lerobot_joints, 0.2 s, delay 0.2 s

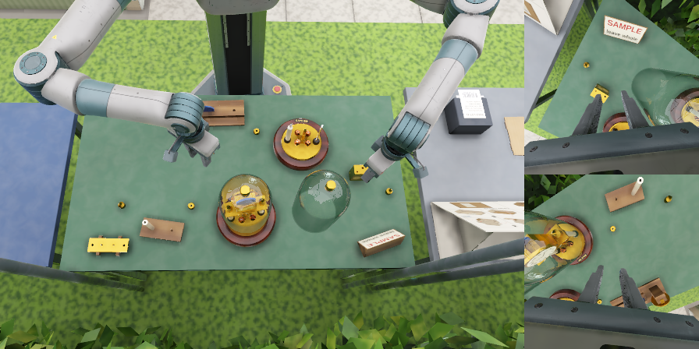R joints 89 38 -85 108 -89 94 -66, 575 -170 218, -1 0 -100, -69 -72 1, 36. L joints 103 42 -111 87 100 -78 76, 674 309 193, 0 0 -100, 56 -83 0, 42. Torso joints 739. Base. Camera 987 -85 1189, -33 8 -94, 14 99 3
{"right_j1.pos": 89.5, "right_j2.pos": 37.7, "right_j3.pos": -85.4, "right_j4.pos": 108.0, "right_j5.pos": -88.5, "right_j6.pos": 94.3, "right_j7.pos": -66.1, "right_grip.pos": 28, "left_j1.pos": 102.8, "left_j2.pos": 42.4, "left_j3.pos": -111.2, "left_j4.pos": 87.3, "left_j5.pos": 100.1, "left_j6.pos": -78.0, "left_j7.pos": 75.8, "left_grip.pos": 33, "t1.pos": 739.1, "forward.pos": 0.0, "left.pos": 0.0, "turn_left.pos": 0.0}

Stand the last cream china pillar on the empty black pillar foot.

{"right_j1.pos": 88.5, "right_j2.pos": 43.0, "right_j3.pos": -85.3, "right_j4.pos": 95.7, "right_j5.pos": -90.7, "right_j6.pos": 94.0, "right_j7.pos": -77.6, "right_grip.pos": 28, "left_j1.pos": 102.8, "left_j2.pos": 42.4, "left_j3.pos": -111.2, "left_j4.pos": 87.2, "left_j5.pos": 100.1, "left_j6.pos": -78.0, "left_j7.pos": 75.8, "left_grip.pos": 33, "t1.pos": 739.1, "forward.pos": -0.1, "left.pos": 0.0, "turn_left.pos": 0.0}
